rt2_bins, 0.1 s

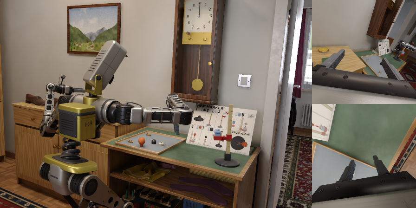R 491 -263 125, 10 -14 -98, -76 -64 2, 54. L 325 417 327, 83 -56 -7, -56 -83 4, 110. Base. Camera -973 -1100 570, 81 56 -16, 57 -82 4

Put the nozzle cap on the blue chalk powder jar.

0 130 146 122 133 132 131 130 128 128 128 128 128 128 0 128 128 128
